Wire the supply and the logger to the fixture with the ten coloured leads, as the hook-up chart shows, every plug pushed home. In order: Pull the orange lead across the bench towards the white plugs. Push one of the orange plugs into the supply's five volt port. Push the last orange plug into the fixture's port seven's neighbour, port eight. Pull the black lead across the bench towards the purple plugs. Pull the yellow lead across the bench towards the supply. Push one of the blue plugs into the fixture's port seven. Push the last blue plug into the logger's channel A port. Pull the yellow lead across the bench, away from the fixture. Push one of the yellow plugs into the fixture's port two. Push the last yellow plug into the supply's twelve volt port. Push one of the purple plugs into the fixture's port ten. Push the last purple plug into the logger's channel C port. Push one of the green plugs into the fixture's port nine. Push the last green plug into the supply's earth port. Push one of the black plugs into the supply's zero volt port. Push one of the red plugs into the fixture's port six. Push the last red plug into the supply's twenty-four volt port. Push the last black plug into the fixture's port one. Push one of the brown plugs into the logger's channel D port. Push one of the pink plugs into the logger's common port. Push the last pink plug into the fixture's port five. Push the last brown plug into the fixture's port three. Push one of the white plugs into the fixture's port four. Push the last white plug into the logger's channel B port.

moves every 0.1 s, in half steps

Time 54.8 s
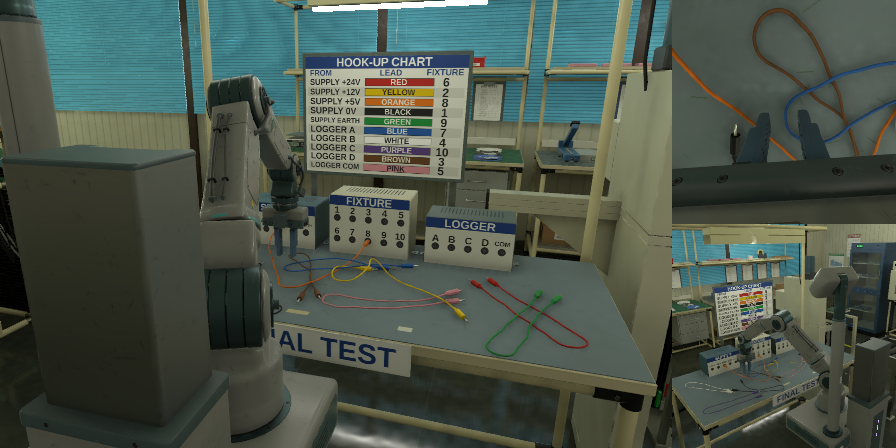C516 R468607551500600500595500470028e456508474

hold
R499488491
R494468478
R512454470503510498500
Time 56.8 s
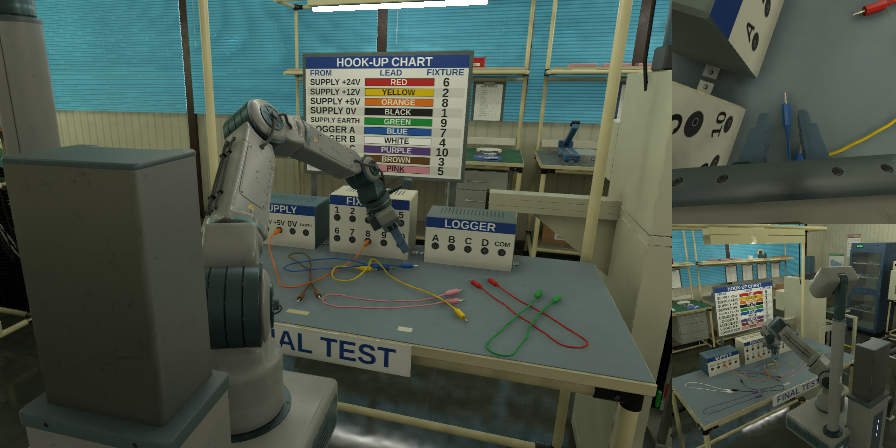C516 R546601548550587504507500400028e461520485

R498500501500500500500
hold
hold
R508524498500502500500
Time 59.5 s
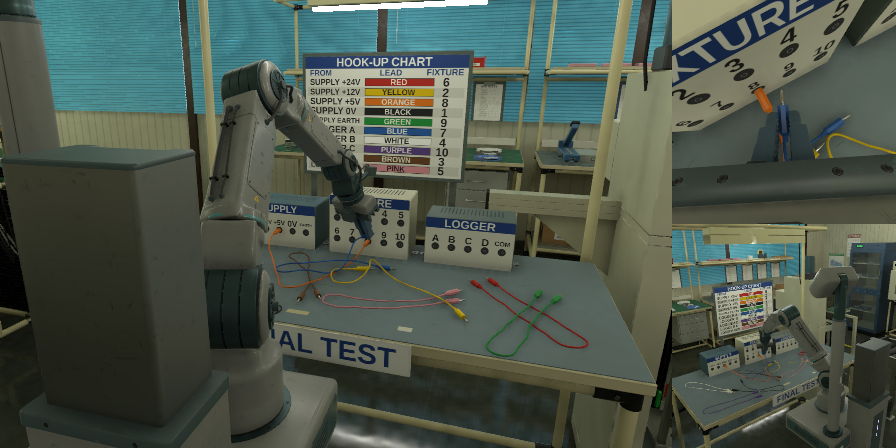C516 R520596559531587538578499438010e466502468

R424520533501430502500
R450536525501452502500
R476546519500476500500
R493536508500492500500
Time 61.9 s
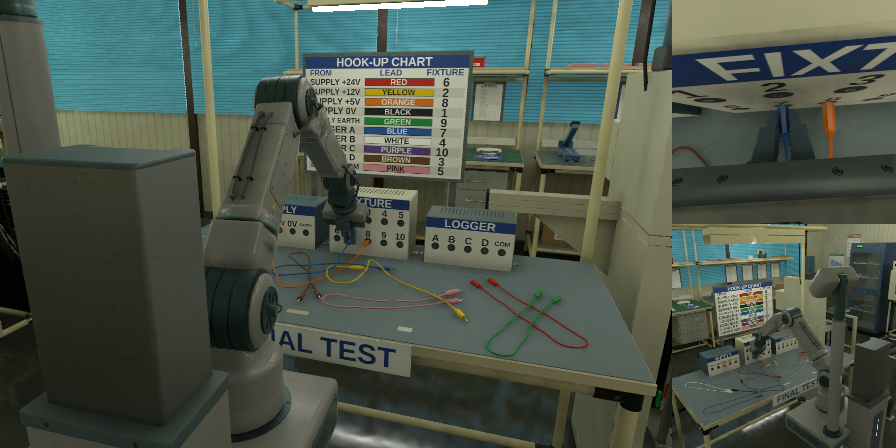C516 R511604571515587547595500469010e477507473

hold
hold
hold
R498496497
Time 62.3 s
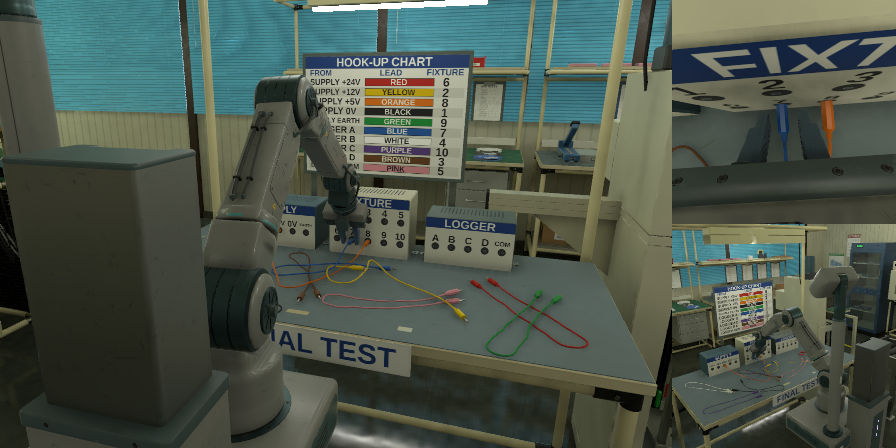C516 R511604570515587547595500469028e477507473

R495478484
R494460469500506500500
R503456454500526500500
R518466448500546500500
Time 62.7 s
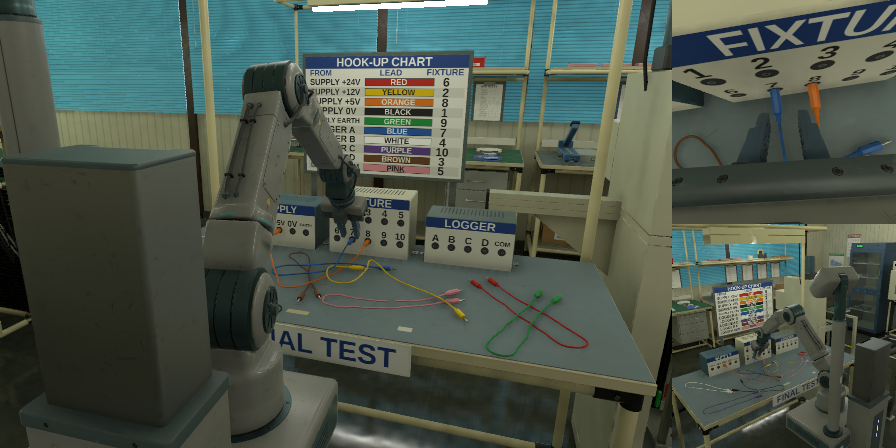C516 R511597563520587545591500458028e473502468

R532482451500562500500
R542496457500570500500
R545502462499572498500
R545502462499574498500
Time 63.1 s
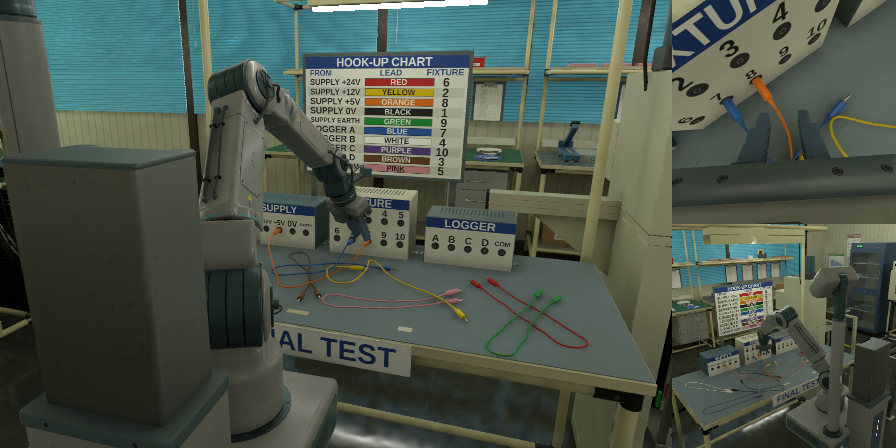C516 R520596555539587530560500420028e459503469

R545502462499574498500
R545504462499572498500
R545506462499572498500
R542508461500570500500
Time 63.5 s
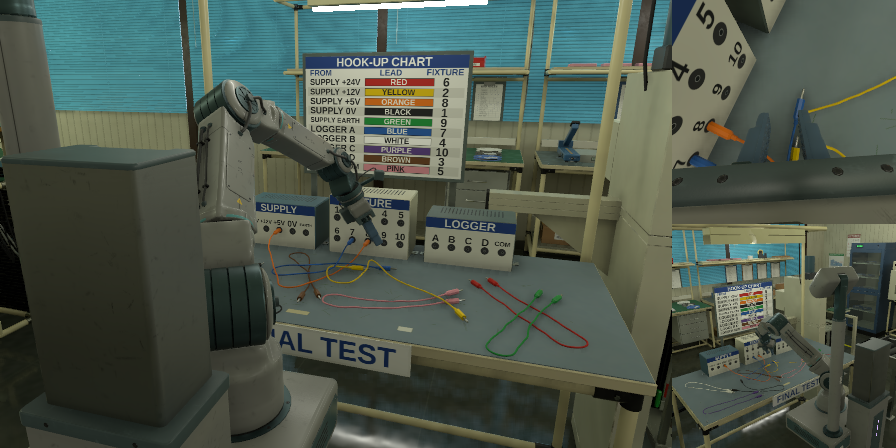C516 R529596546549587506513500401028e450512477

R533522469500556500500
R523536480500536500500
R511530491499518498500
hold
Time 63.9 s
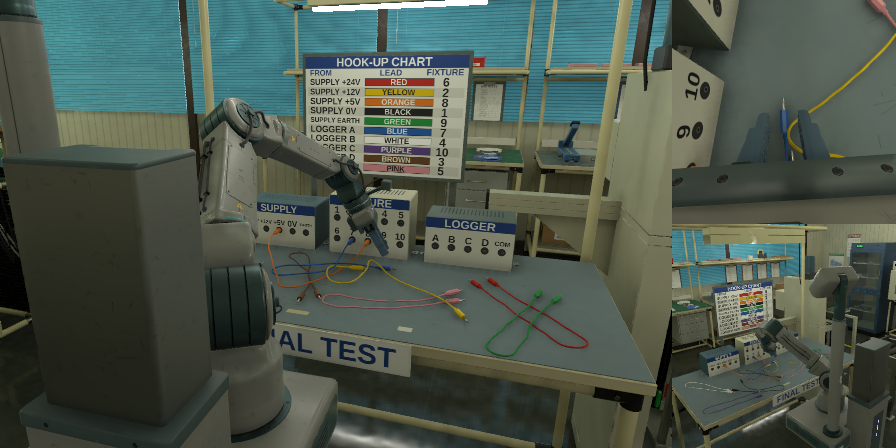C516 R533602543550587494489500401028e450520483

hold
hold
R515520498501500502495
R529540497502502503494
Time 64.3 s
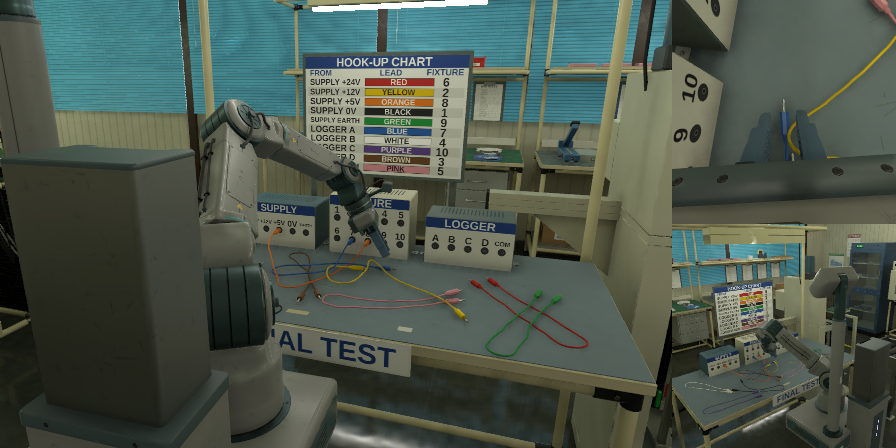C516 R534604543549587495489500401022e451520484

R527552498
R510548501
R485532502
R471516503
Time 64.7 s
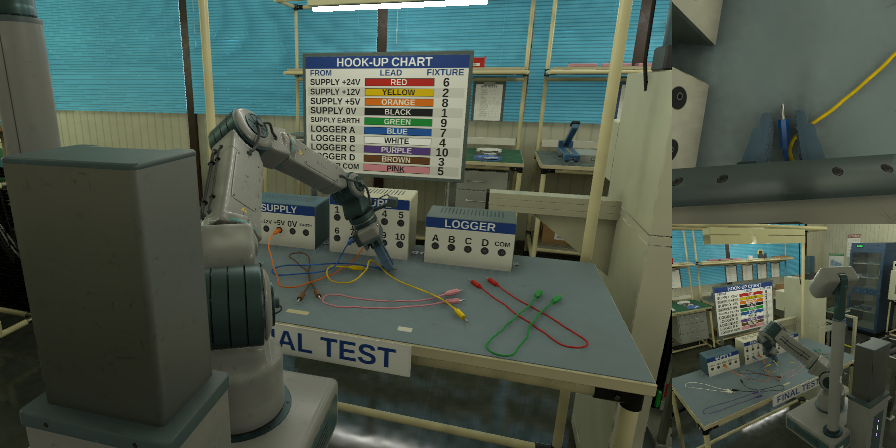C516 R535612543548587495488500401022e453525487

R474504503
hold
R499500498
R499500498500502500478
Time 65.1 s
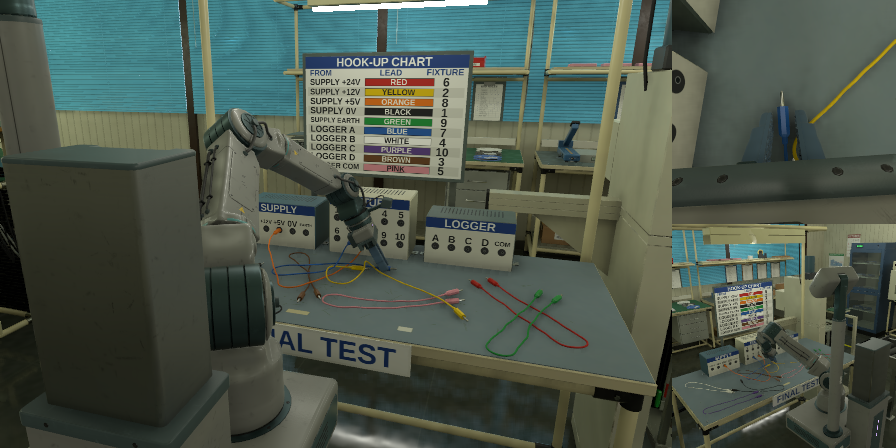C516 R533613543549587495488500401022e451525487

hold
R500500500500500500500
hold
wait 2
R500472500
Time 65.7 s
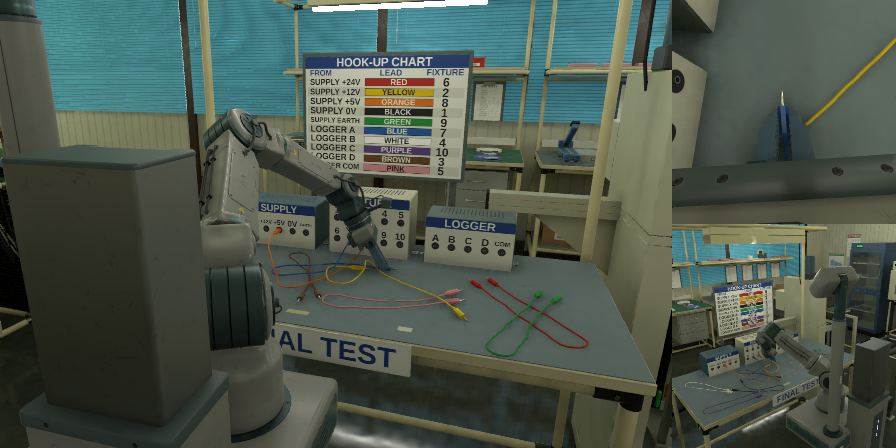C516 R533613543549587494488500401010e451525487

R503442501500498500500e496476486
R507414500500490500500
R517408502500480500500
R533432501500460500500
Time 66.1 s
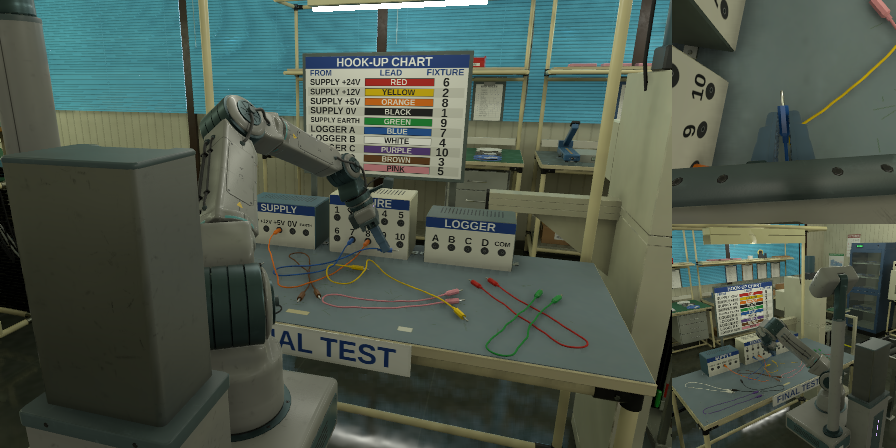C516 R534598543549587498495500400010e451517482

R548466502499440498500
R554494506501430497500
R556500505502428499500
R556502505500428500500
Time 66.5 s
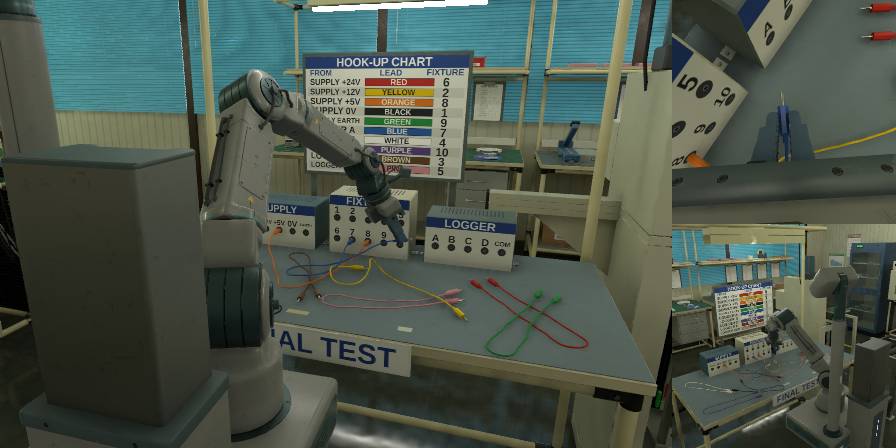C516 R544594544545587520540500408010e465506473

R555502503500428500500
R554502506502428499500
R556502505502428499500
R556508505502430499500
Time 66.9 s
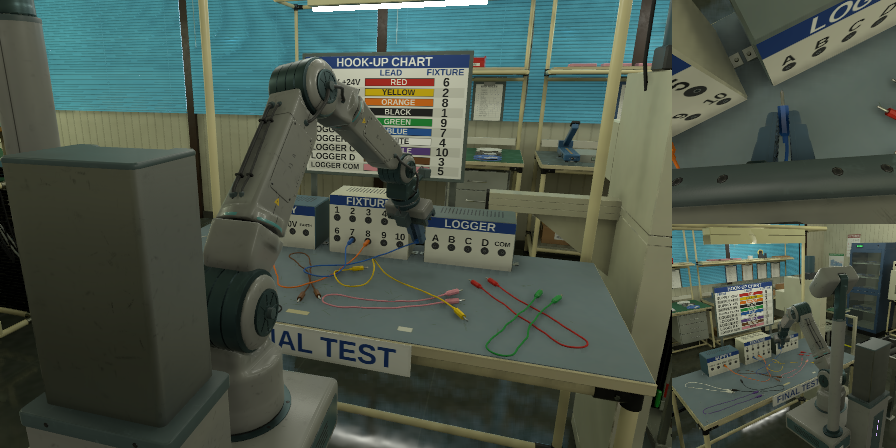C516 R555595545531587540580499439010e489501462

R552518507503434501500
R536534509503454501500
R519544510503478501500
R502534508
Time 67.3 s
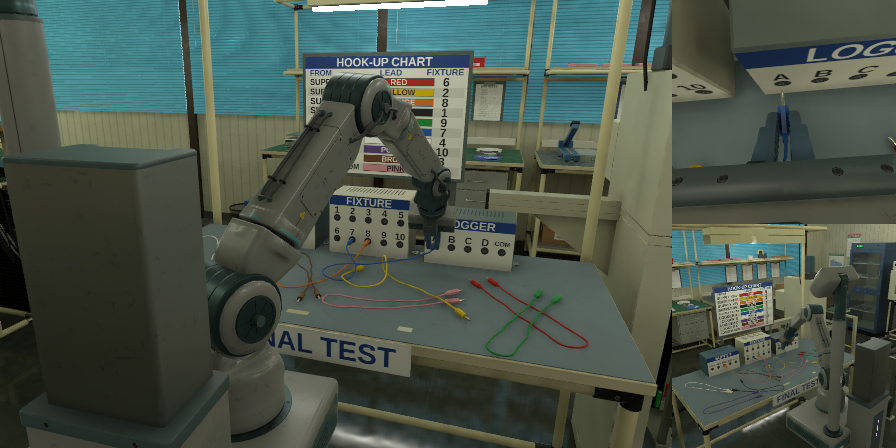C516 R563601547516586549595500469010e509507456

R499514503500498500500
hold
hold
hold
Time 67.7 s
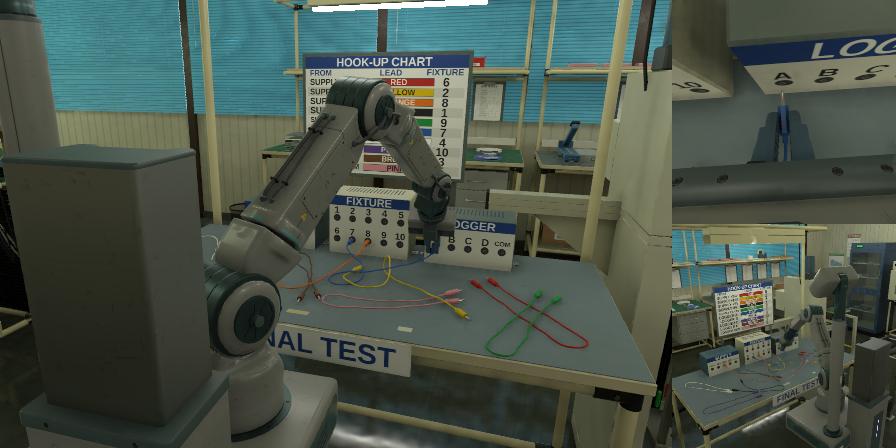C516 R563602547515586549595500470010e510508457

hold
hold
hold
hold
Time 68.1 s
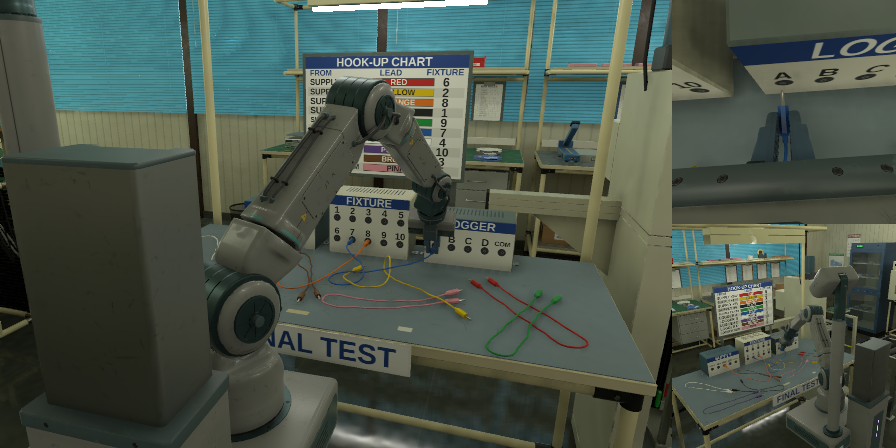C516 R563602547515586549595500470010e510508457

hold
hold
hold
hold
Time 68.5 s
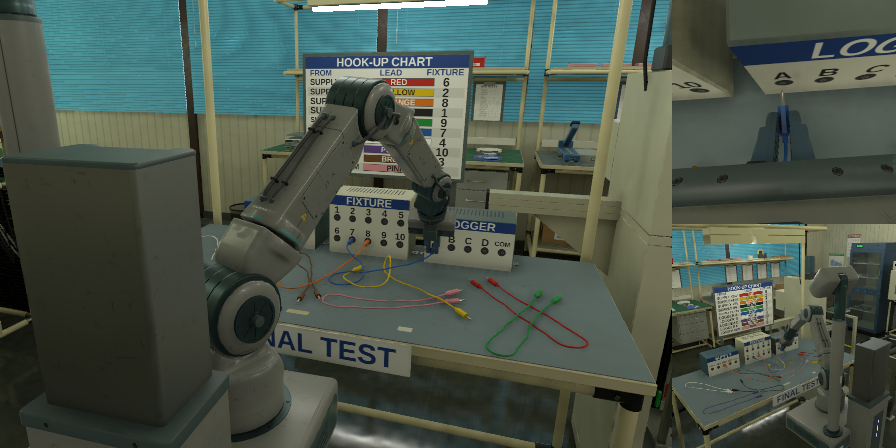C516 R563602547515586549595500470010e510508457

hold
hold
hold
hold
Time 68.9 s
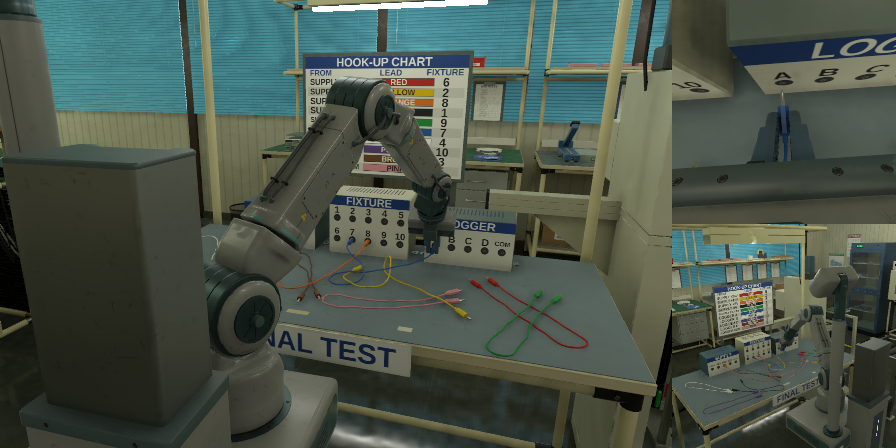C516 R563602547515586549595500470010e510508457

hold
hold
R503498501500502500500
R505498504
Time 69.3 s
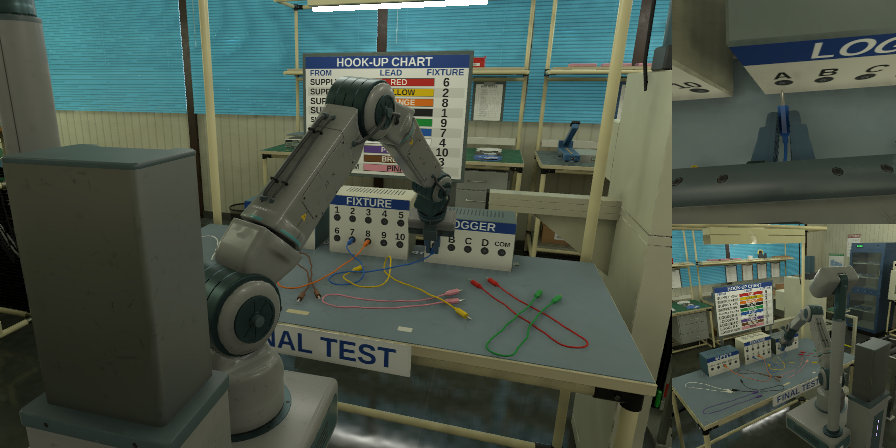C516 R563602547516586549595500469010e510508457

R505498513
R507500519
R507500524
R508500525
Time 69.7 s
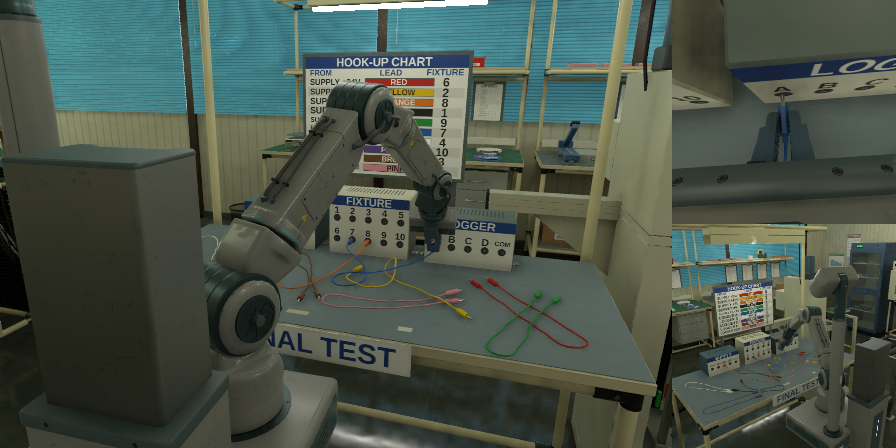C516 R565602550516586548595500469010e510510459

R509500527
R509500527
R509500523
R506500515
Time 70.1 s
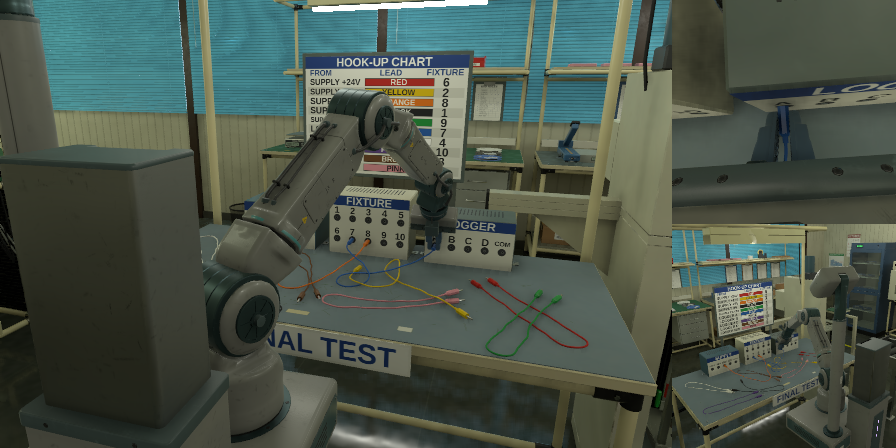C516 R565602553515587547595501469010e510513462

R503500505
R501500497
R500500496
hold
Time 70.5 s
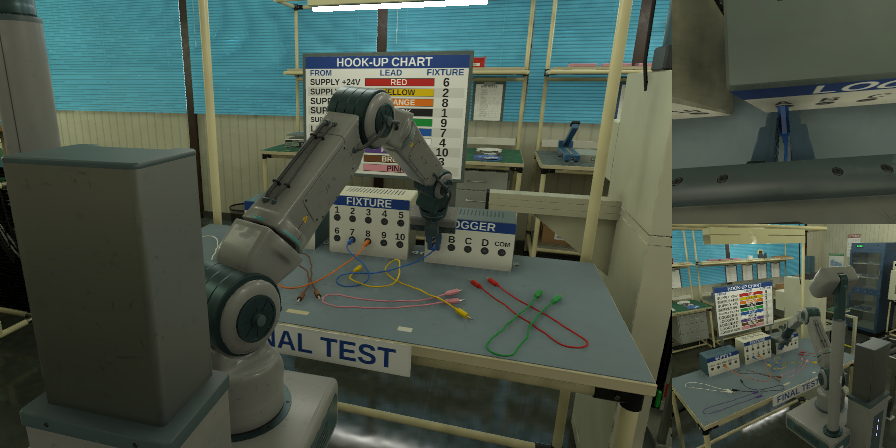C516 R565602553516586549595500469010e510512461

hold
R498500497500500500518
hold
hold
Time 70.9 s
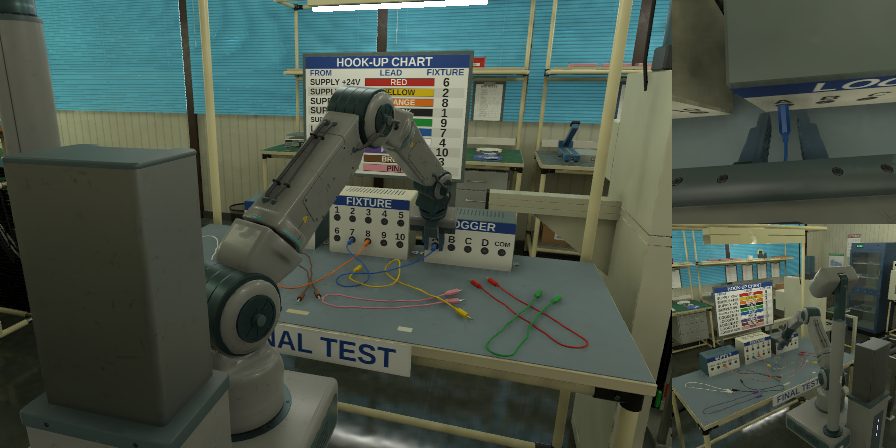C516 R565602552516586549595500469028e510512461

hold
R499496498
R496478486
R489462469498496501500
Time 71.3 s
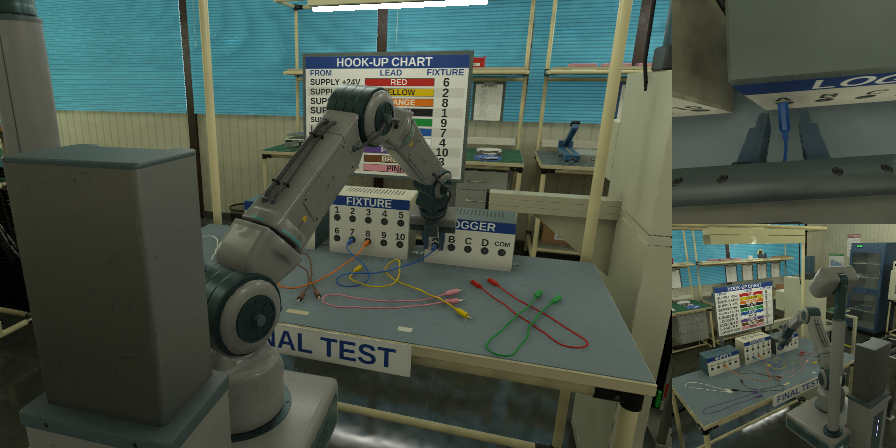C516 R565601551516586548595500469028e509510460

R473456453496478500500
R457466446492456502500
R451482448489440502500
R448498454488434500500
